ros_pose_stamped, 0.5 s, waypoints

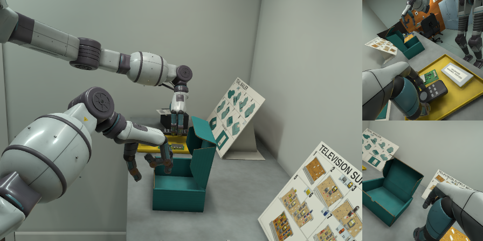R 541 -188 991, 23 9 -97, 97 -2 23, 39, tips 22 17 153, 21 99 155, 9 54 93. L 770 441 875, 0 0 -100, 16 99 0, 38, tips 22 -28 153, 30 -86 155, 5 -87 155. Base. Camera 343 -1080 1439, 27 91 -31, 96 -26 8
right_pose: {position: {x: 0.5406, y: -0.1880, z: 0.9911}, orientation: {x: 0.707, y: 0.697, z: 0.112, w: 0.050}}
right_gripper: {position: 0.0390}
right_thumb: {thumb_x: 0.0216, thumb_y: 0.0173, thumb_z: 0.1533}
right_index: {index_x: 0.0212, index_y: 0.0992, index_z: 0.1546}
right_middle: {middle_x: 0.0086, middle_y: 0.0541, middle_z: 0.0932}
left_pose: {position: {x: 0.7699, y: 0.4414, z: 0.8751}, orientation: {x: -0.081, y: -0.997, z: -0.001, w: 0.002}}
left_gripper: {position: 0.0381}
left_thumb: {thumb_x: 0.0216, thumb_y: -0.0284, thumb_z: 0.1531}
left_index: {index_x: 0.0300, index_y: -0.0864, index_z: 0.1545}
left_middle: {middle_x: 0.0055, middle_y: -0.0875, middle_z: 0.1546}
base: {forward: 0.0000, left: 0.0000, turn_left: 0.000}

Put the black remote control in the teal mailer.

right_pose: {position: {x: 0.5398, y: -0.1881, z: 0.9909}, orientation: {x: 0.707, y: 0.697, z: 0.111, w: 0.049}}
right_gripper: {position: 0.0393}
right_thumb: {thumb_x: 0.0210, thumb_y: 0.0177, thumb_z: 0.1531}
right_index: {index_x: 0.0212, index_y: 0.0994, index_z: 0.1546}
right_middle: {middle_x: 0.0086, middle_y: 0.0541, middle_z: 0.0933}
left_pose: {position: {x: 0.7274, y: 0.3700, z: 0.9243}, orientation: {x: 0.017, y: -1.000, z: -0.001, w: 0.002}}
left_gripper: {position: 0.0234}
left_thumb: {thumb_x: 0.0226, thumb_y: -0.0435, thumb_z: 0.1500}
left_index: {index_x: 0.0298, index_y: -0.0776, index_z: 0.1526}
left_middle: {middle_x: 0.0056, middle_y: -0.0821, middle_z: 0.1532}
